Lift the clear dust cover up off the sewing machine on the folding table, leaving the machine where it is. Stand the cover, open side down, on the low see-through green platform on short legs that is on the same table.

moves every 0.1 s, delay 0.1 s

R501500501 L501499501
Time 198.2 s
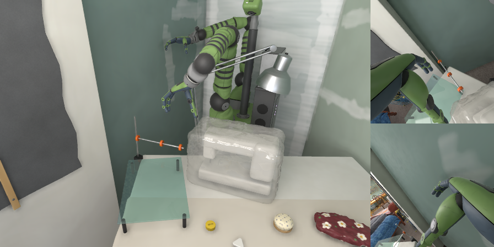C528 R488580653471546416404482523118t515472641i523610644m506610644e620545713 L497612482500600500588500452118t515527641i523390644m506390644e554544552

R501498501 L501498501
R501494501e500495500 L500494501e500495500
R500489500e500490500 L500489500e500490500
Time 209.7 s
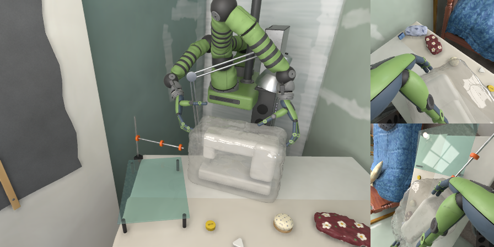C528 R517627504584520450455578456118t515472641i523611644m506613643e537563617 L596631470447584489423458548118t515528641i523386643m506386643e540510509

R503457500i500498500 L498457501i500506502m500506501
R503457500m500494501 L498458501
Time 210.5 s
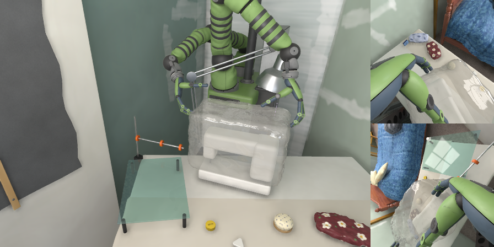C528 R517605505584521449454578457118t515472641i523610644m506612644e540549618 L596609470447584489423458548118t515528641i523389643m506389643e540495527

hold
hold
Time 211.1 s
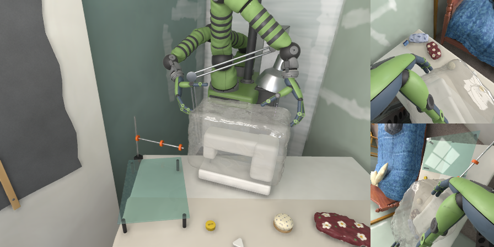C528 R517604505584521449454578457118t515472641i523610644m506611644e540549618 L596609471448584489423458548118t515528641i523389644m506389643e540495527

Rm500493501 Lm500507501e484513486
Ri500501500m500493501 L497500501i500507501e483514484
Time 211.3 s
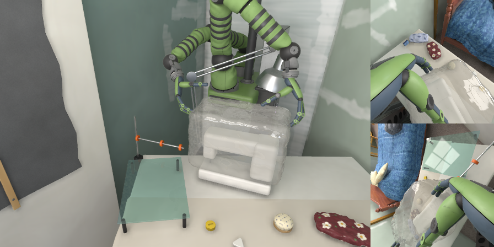C528 R517604505584521449454578457118t515472641i523610644m506611644e540549618 L596609471448584489423458548118t515528641i523389644m506389643e538496526

Le482517483
Le481519481
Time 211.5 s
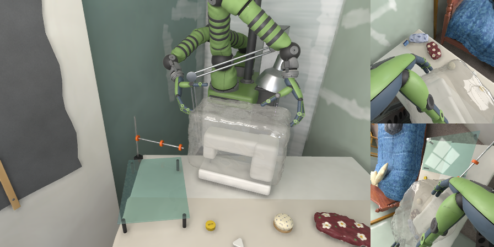C528 R517604505584521449454578457118t515472641i523610643m506610643e540549618 L596609470448584489423458548118t515528641i523389644m506389644e535498524

Le480522480
Le479524479
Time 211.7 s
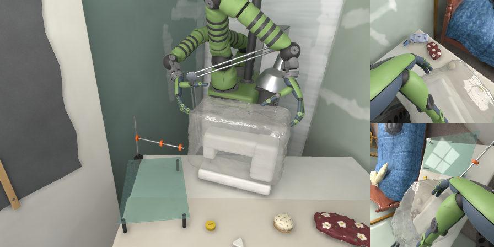C528 R517604505583521449454578457118t515472641i523611644m506610643e540549618 L596609470448584489423459548118t515528641i523390644m506390644e532501521

Le479527478
Le479530477
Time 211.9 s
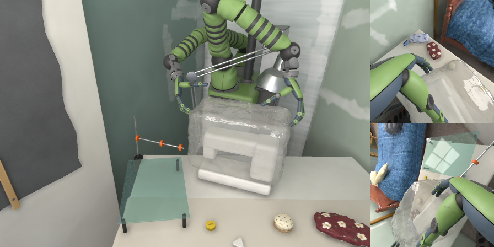C528 R517604505583521449454578457118t515472641i523611644m506610643e540549618 L596609470448584489423459548118t515528641i523390644m506390644e529505517

Rm499493502 Le479532476
Le481533477
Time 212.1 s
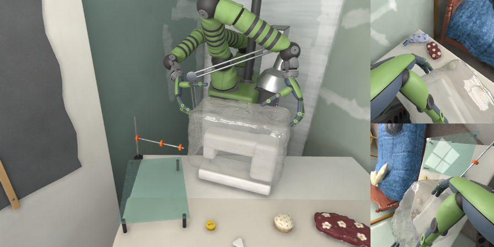C528 R517604505583521449454578457118t515472641i523611644m506610643e540549618 L596609470448584489423459548118t515528641i523390644m506390644e525510514

R505494500 L498495502e486524485
R505487500 L498489502e491511495
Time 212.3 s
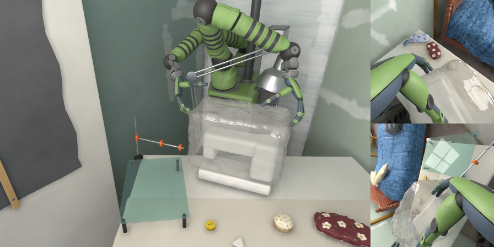C528 R517604505583521449454578457118t515472641i523611644m506611644e540548619 L596609470448585489423459548118t515528641i523390644m506390644e522515510

R506478500 L498479502i500506502m501506501
R506471500 L497473501
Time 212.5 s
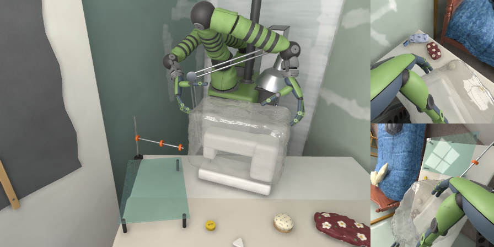C528 R517603505583521449454578457118t515472641i523611644m505610644e540548619 L596607470448585489423459548118t515528641i523390644m506390644e520518508

R506464499m501493501 L498465501
R506457499 L497460501m500506501e494489513
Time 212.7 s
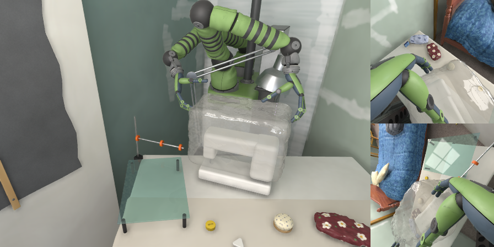C528 R517599505583521449454578457118t515472641i523611644m505610644e541546619 L596603471448584489423459548118t515528641i523390644m507390644e519516510

R506450499 L498452502e493489513
R505444500 L497447501e493491512
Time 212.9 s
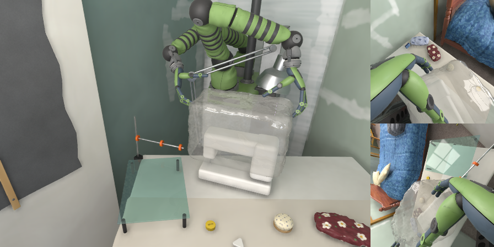C528 R517592505583521449454578457118t515472641i523611644m506610644e542544619 L596596470448584488423459548118t515528641i523389644m507389644e519514512

R503440501499500498500m500494501 L494442499501502501500e493491513
R500439502499501498500 L489441496501503502500i500506501e493493512
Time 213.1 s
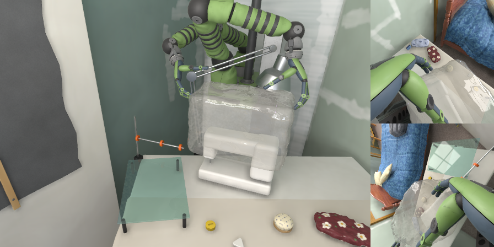C528 R517583505583521449454578457118t515472641i523611644m506610644e543541620 L596587470448585488422459548118t515528641i523389644m506389644e517512515

R493444503499504498500 L478447488501507502500e489496511
R486454504499507498500 L465456479500510502500e485499510
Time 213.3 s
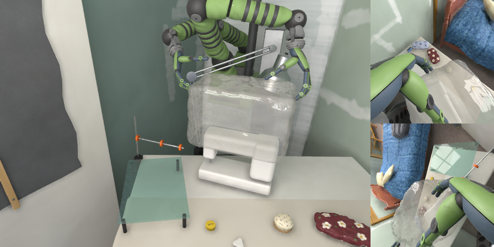C528 R516572505583521448454578457118t515472641i523611644m506610644e544538620 L595577470448585489423459549118t515528641i523390644m506390644e516511517

R480465505499511498500 L454467472500513501500e481503509
R477473505499512498500 L447474468500514502500e480504509
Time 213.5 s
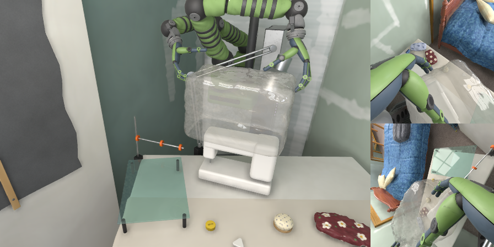C528 R513564505580521444452578460118t515472641i523611644m506610644e545537620 L591569467447585492425459552118t515528641i523390644m506390644e513511519

R476480504499513498500 L445481468501515502500i499506500m499505500e481506508
R477483503499513498500 L443485467501515502500e483505507
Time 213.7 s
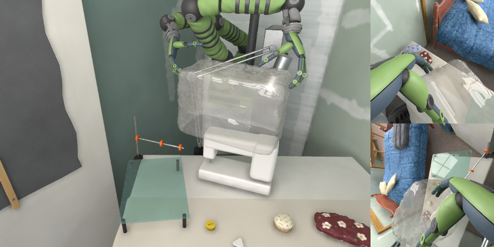C528 R508559506576521438449578464118t515472641i523611644m506610643e545534622 L582564461447585496430459558118t515528641i523390644m506390644e510512520

R477487502499513498500 L442489467500515502500i499506501e484506506
R478490501498513498500 L441492467500515502500e486505505
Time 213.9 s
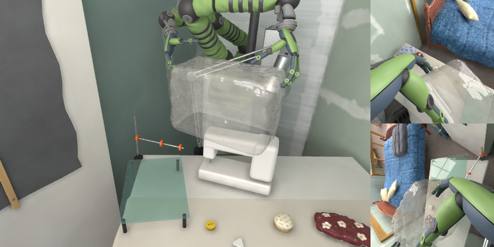C528 R503556506570521432446578468118t515472641i523611644m506610643e544533623 L573561456447585501435458564118t515528641i523390643m506390644e507513521

R478493499498513499500m500494502 L441495468500515502500e487506504
R479495498498513499500 L441497469501515501500e489506503
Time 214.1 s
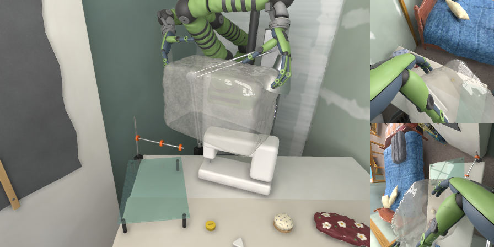C528 R497554506564521426444578473118t515472641i523611644m506610643e545531624 L563560450447585505441458569118t515528641i522390643m505390643e504514522

R480499496499513499500 L441499470500514501500i500506502m501505501e490507501
R481501496499513498500m500494501 L440501470500514501500i501506502e492508499
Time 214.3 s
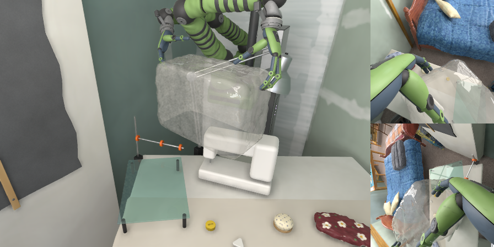C528 R492553506558521421441578477118t515472641i523611644m506611644e545530625 L553559444448585510447458574118t515528641i522390643m505390643e502515523

R481503494499512498500 L439504470500514502500e493510496
R481505493498512499500 L439506471501514502500e495511494
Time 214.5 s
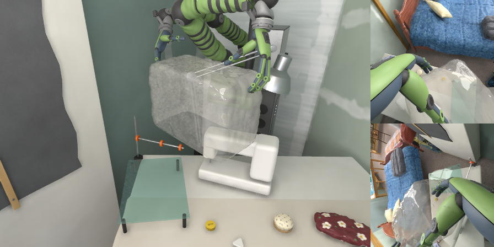C528 R488554505551521416439578483118t515472641i523611644m506611644e545530625 L543559439449585514453459578118t515528641i523389644m506389644e500516523

R482509491498512499500 L440509471501514501500e495513491
R483511490498512499500m500493501 L441511472501514501500m500506501e496515489
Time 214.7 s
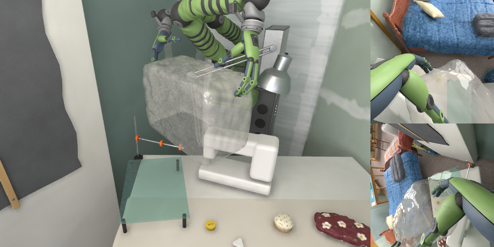C528 R483555505544521413439578487118t515472641i523611644m506611644e545531624 L533560434450584519460458582118t515528641i523389644m506389644e499518522

R484514489499512499500 L441515473500514501500e495518487
R485517488499512499500 L442519474500513502500e496520485
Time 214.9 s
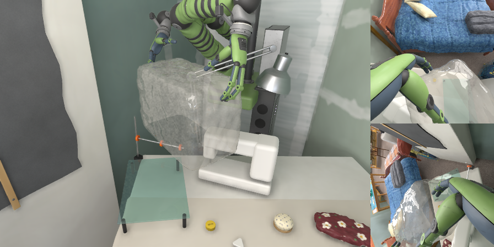C528 R479557503537520409438578492118t515472641i523611644m506611644e545532623 L523562428452585523466458584118t515528641i523389644m506389644e499520521

R486522486498512499500 L443523474500513501500e497523483
R487526485498511499500m501494501 L445527475501512501500e498526480
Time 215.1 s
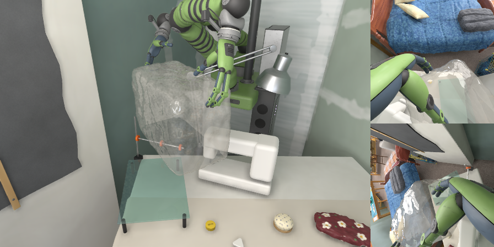C528 R475560501530521407437578497118t515472641i523611644m506610644e546534621 L513565424454585526473458587118t515528641i523390644m506390644e498523518

R488532484498510499500 L448532476501512501500e499529479
R490537484498510499500 L452538478501511501500e499532478
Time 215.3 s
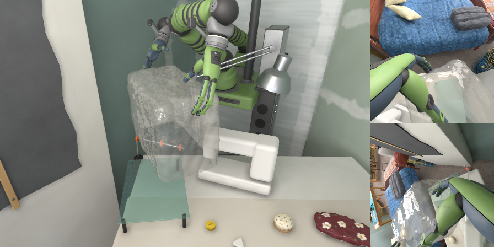C528 R471564499523521405437578502118t515472641i523611644m506610643e546537619 L503569419456585530480458589118t515528641i523389644m506390644e497527515

R493544484498509499500 L458545480501510501500i499506501e500534478
R497549484498507500500 L465551482500508501500e498535481
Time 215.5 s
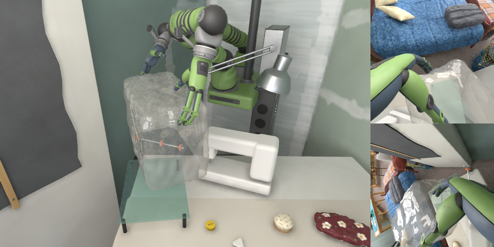C528 R468570497517521404438578506118t515472641i523611644m507610643e546541616 L495576414458585533486458590118t515528641i523390644m506390644e497532512

R500555485498505500500 L476556485500506501500e498535482
R504558487498504500500m499493502 L484559489501505502500m500505500e498535485
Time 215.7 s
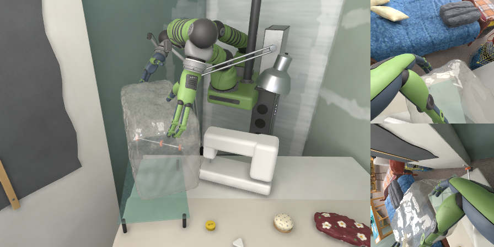C528 R466579494512521403438578509118t515472641i523611644m507611643e546545614 L489584411460585535490458590118t515528641i523390644m506390644e497538508

R506557490 L493558494i500506501e497532488
R507552492 L498554497501502501500e496529491
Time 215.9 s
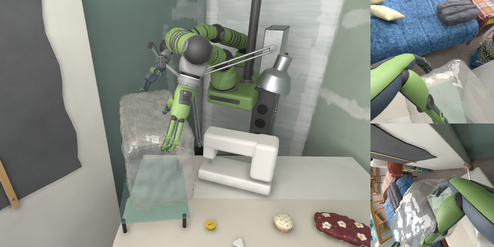C528 R466589492509521403438578511118t515472641i523611644m507611643e546550612 L486594408461585536493458591118t515528641i523390644m506390644e496543506

R506545495 L500546501
R505537497 L500539503
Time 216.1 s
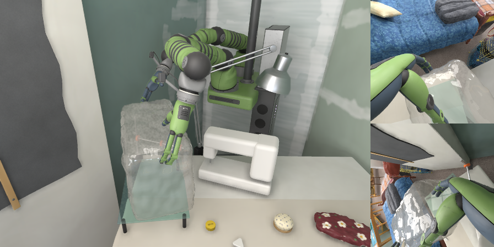C528 R466599491507521402438578512118t515472641i523611644m506611644e546553611 L485604407460584537494458590118t515528641i523389644m506389643e496548505

R505527498 L499529503i500507501
R504519498 L499521504
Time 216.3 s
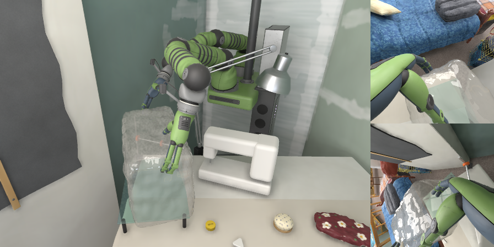C528 R467606491507521402438578512118t515472641i523611644m506611644e546556610 L485611406461584536494458591118t515528641i523389644m506389643e495551504

R504511498 L499513504m500505501
Rm501493501 L499506504
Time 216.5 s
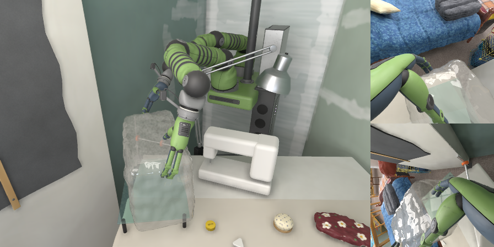C528 R467610491507521403438578512118t515472641i523611644m506611644e545558610 L485615406461584536494458591118t515528641i523390643m506390643e494553504

hold
hold
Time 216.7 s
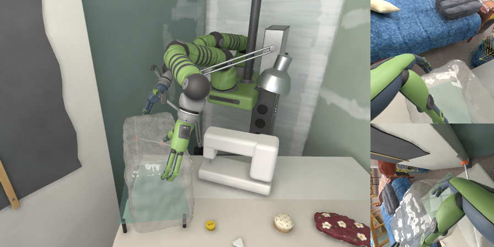C528 R467612491507521403438578512118t515472641i523611644m506611644e545558610 L485617406460584536494458591118t515528641i523390643m506389643e494553504

Li500506502
hold
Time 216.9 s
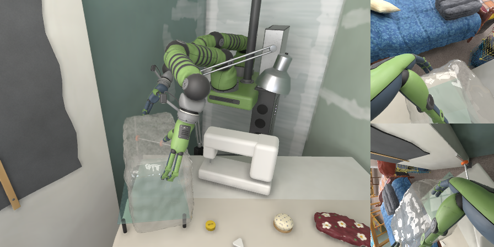C528 R467612491507521402438578512118t515472641i523611644m506610644e545558610 L485617406460584536494458591118t515528641i523390643m506390643e494553504

R502499501 L500499500
R501500506 L501498495
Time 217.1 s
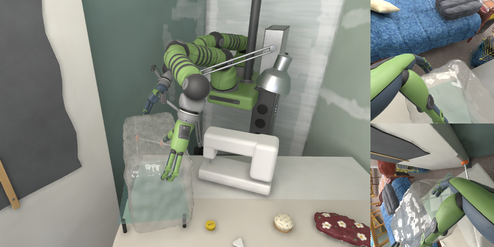C528 R467612491507521403438578512118t515472641i523611644m507610644e545558610 L485617406461584536494458591118t515528641i523389644m506389644e494553504

R499497512 L503496490
R498493516m500496501 L505492486
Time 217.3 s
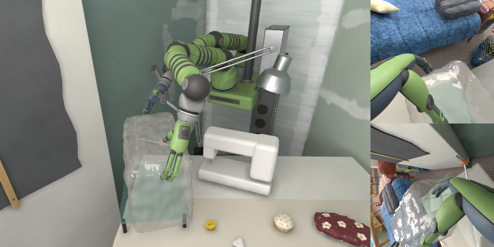C528 R467612492507520402438578512118t515472641i523611644m507606644e545558611 L485617405461584537495458590118t515528641i523393645m506393644e495554503

R497483517m500502500 L505483486i500498500m500498500
R498473515m500505499 L505472487i500495499m500496500
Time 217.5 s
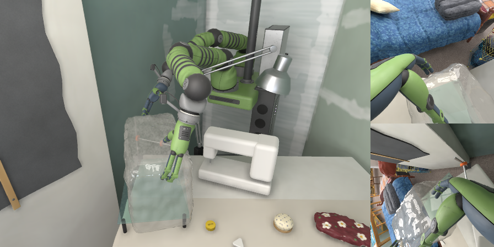C528 R466610494508519402438578511118t515472641i523611644m507604645e543555613 L486615403461584537495457590118t515528641i523395645m506394644e498555501

R500461510m500505499 L504461492e519494490
R501454505 L504454496i500497499m500498499e517490493
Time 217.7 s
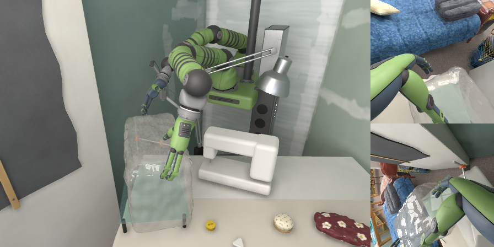C528 R465605497508519402438578510118t515472641i523611644m507608644e543550615 L486610401461584538495457590118t515528641i523392645m506391644e501554499

R502454501 L502454500
R502460500 L502459501
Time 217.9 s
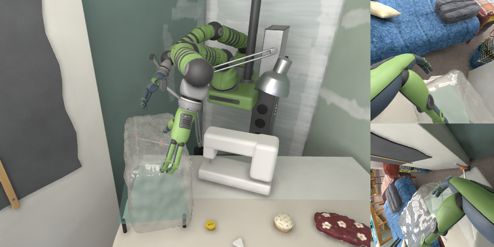C528 R465598497508519402438578510118t515472641i523611644m507610644e544546616 L487602400461584538495457590118t515528641i523390644m506390644e504553497

R502469500 L501468503m500499500
R501475501 L500475503
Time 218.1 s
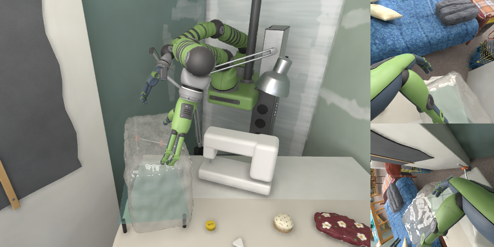C528 R466591497508519402438578510118t515472641i523611644m507610644e545543616 L487595399461584537495457590118t515528641i523390644m506390643e506550497

R501484500 L500484503
R501492501
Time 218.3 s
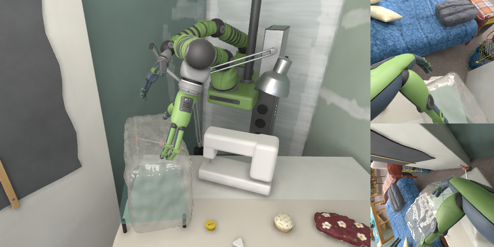C528 R466587497508519402438578510118t515472641i523611644m507610644e546542616 L487592400461584538495457590118t515528641i523390644m506389644e507548497

hold
hold
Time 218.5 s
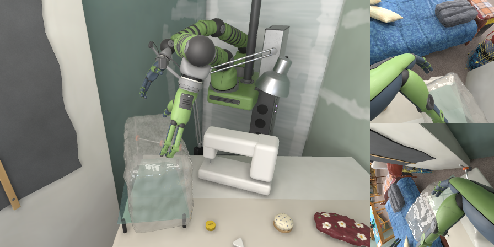C528 R466586497508519402438578510118t515472641i523611644m507610644e547541616 L487590400461584538495457590118t515528641i523390644m506389644e508547497

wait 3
R502499501 L502499502
hold
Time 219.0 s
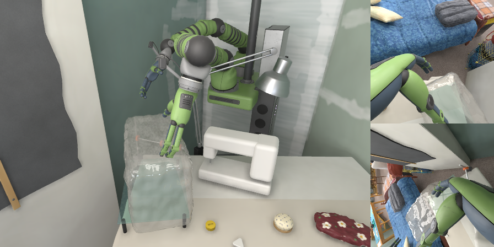C528 R466586497508519402438578510118t515472641i523611644m507610644e546541616 L487590400461584538495457590118t515528641i523390644m506389644e508547497

hold
hold
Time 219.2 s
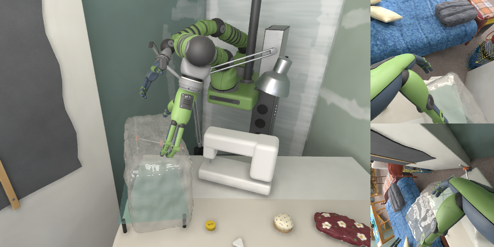C528 R466586497508519402438578510118t515472641i523611644m507610644e547541616 L487590400461584538495457590118t515528641i523390644m506389644e508547497

hold
hold
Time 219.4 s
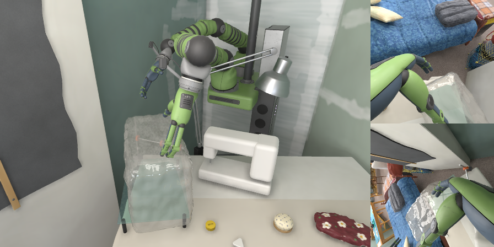C528 R466586497508519402438578510118t515472641i523611644m507610644e547541616 L487590400461584538495457590118t515528641i523390644m506389644e508547497

hold
hold
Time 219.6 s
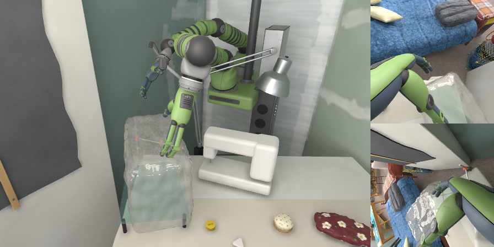C528 R466586497508519402438578510118t515472641i523611644m507610644e547541616 L487590400461584538495457590118t515528641i523390644m506389644e508547497

hold
hold
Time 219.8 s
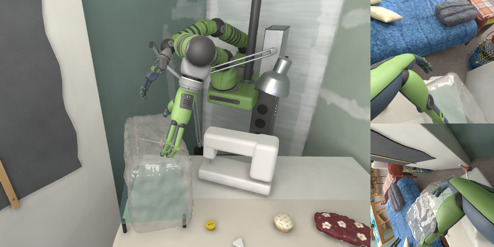C528 R466586497508519402438578510118t515472641i523611644m507610644e547541616 L487590400461584538495457590118t515528641i523390644m506389644e508547497

done
